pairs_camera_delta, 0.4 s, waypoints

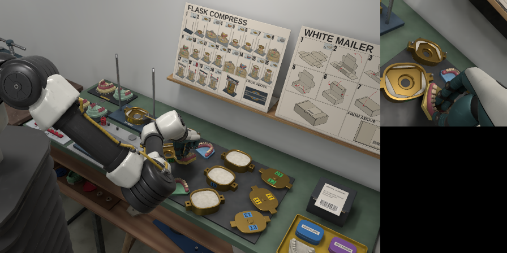R -27 94 1316, -5 80 60, 50 -50 71, 9, tips 15 27 125, 24 51 125, 5 50 126, -10 42 57, -22 41 52. Base. Camera 934, 5 -80 -59

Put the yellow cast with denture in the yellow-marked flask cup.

position x=-83 y=-66 z=+59 rotation rx=+0.0 ry=-0.1 rz=+0.0 grip=-9 thumb thumb_x=+1 thumb_y=+19 thumb_z=-5 index index_x=-1 index_y=-6 index_z=-2 middle middle_x=+0 middle_y=-11 middle_z=-6 ring ring_x=-1 ring_y=+1 ring_z=-1 little little_x=+0 little_y=+0 little_z=+0 | base forward=+0 left=+0 turn_left=+0.0
